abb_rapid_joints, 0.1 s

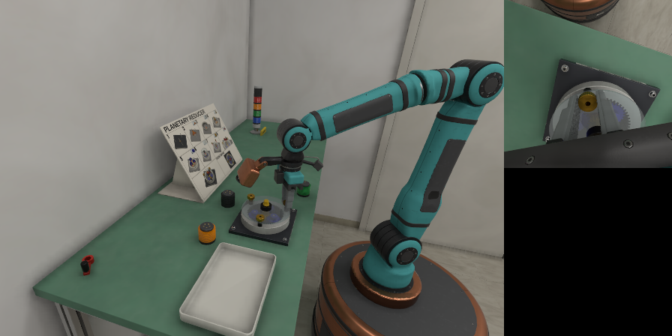R joints -31 -13 124 0 69 -5, 441 227 70, -1 0 -100, -58 82 0, 24. Camera 281 970 537, 32 -85 -42, -93 -37 4
MoveAbsJ [-30.8,-12.6,123.7,0.2,69.0,-4.6], vmax, fine, tool0;
g_MoveTo 23.8;

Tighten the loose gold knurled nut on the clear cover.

MoveAbsJ [-31.0,-12.8,123.8,-0.2,68.9,29.3], vmax, fine, tool0;
g_MoveTo 0.0;
